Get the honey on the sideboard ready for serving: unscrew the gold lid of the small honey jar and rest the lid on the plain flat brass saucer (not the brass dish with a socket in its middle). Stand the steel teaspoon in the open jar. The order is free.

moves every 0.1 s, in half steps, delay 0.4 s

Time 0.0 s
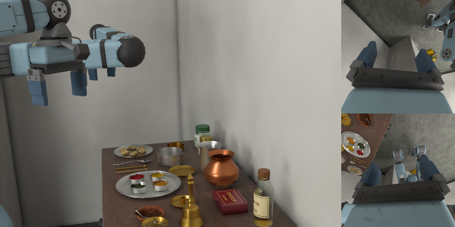C514 R441541454500600500443500418094e364506392 L427560658500600500443500418094e467526567

hold
L502502500
L512512499498498504500e498494496
L529530495493496507500e500486484
L550546490488494513500e499476478
L573562482488494517500e495462471
L596574469490494519500e494462461
L620578451494496519500e491450455
L641578432498500516500e487444452
L661570412503504508500e483442452
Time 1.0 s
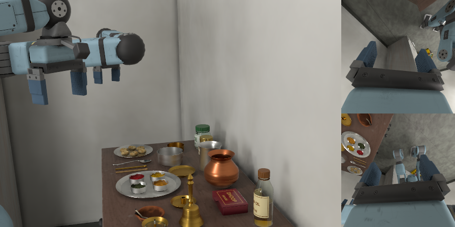C514 R441541454500600500443500418094e364506392 L431565657496600496445495417094e466523564

L674554389508506501500e479438451
L678536369511506493500e477436455
L673514359510506485500e475438457
L660496355508506479500e474444463
L636484365507504477500e475452469
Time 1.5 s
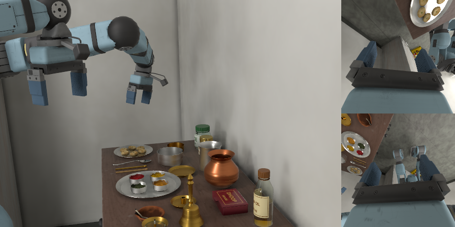C514 R441541454500600500443500418094e364506392 L468588641479597490449480416094e464510552

L606476383503502478500e478460477
L574476414500500484500e483470486
L540486452499500490500e491484493
L514496483e496492498
Le500496502
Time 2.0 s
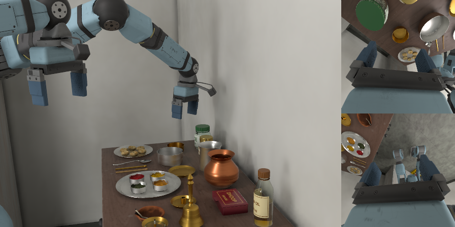C514 R441541454500600500443500418094e364506392 L513591604492600500443495418094e457495541

hold
L498500502
hold
hold
L510522503500500500476
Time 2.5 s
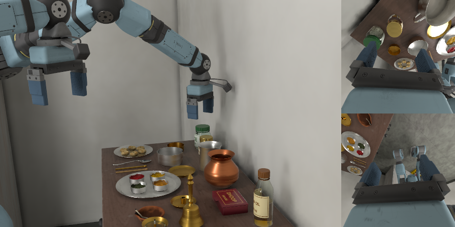C514 R441541454500600500443500418094e364506392 L524588591500600500443500418094e455490539

L517546506
L519562506
L518564502
L512558501
L504552500
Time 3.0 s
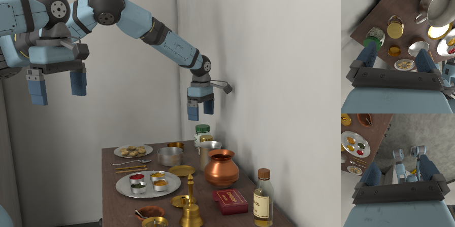C514 R441541454500600500443500418094e364506392 L525591591500600500443500418094e456492539

L500540500e507522509
L500526502e505512509
L500514500e504508504
L500508498
L500504500
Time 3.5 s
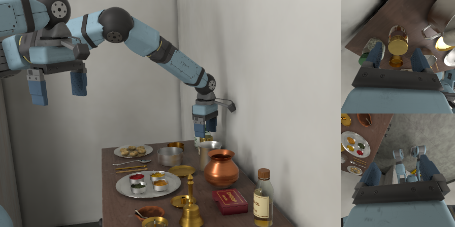C514 R441541454500600500443500418094e364506392 L528607592500600500443500418070e461505542

hold
hold
hold
L500500500500500500460
L500500500500500500460
L500500500500500500460
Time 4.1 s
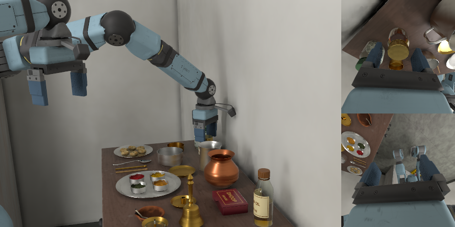C514 R441541454500600500443500418094e364506392 L528610592500600500443500418070e461507543

L500500500500500500460
L500500500500500500460
L500500500500500500490
L500500500500500500490
L500500500500500500490
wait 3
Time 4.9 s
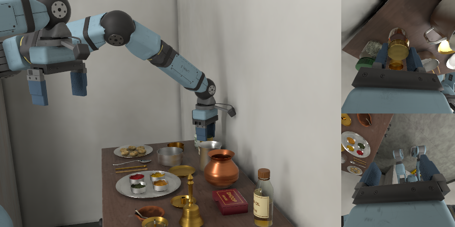C514 R441541454500600500443500418094e364506392 L528610592500600500443500418045e461507543

hold
L500470500
L500438500
L498408498
L496392498500506500500e475432489
L489394491500538500500e470420495
R500504504 L480408484500572500500e464414498
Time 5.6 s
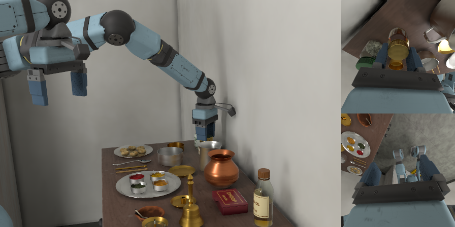C514 R441541454500600500443500418094e364506392 L528608592500600500443500418045e461505543

R501520522501494494500 L468430476500592500500e461416504
R505536545504488484500 L461450469500604500500e459422507
R507546559507478471500 L456466467500606500500e459426509
R511550564511468459500 L452476464500606500500e458430515
R511548562512464451500 L448486460500608500500e460436520
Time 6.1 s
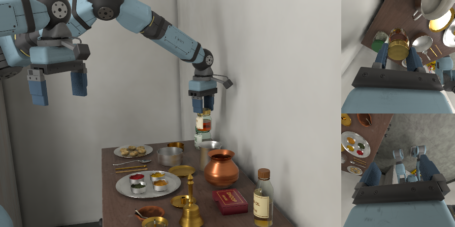C514 R441541454500600500443500418094e364506392 L526581590500600500422500438045e454486541

R509548563512464451497 L446494458500608500500e463450504
R509546563512462451500 L448496458500606500500e465462488
R511546564512462451500 L448500458500606500500e467468488
R509546563512464451500 L448500460500608500500e466470484
R507544565512464449500 L446500460500608500500e468472484
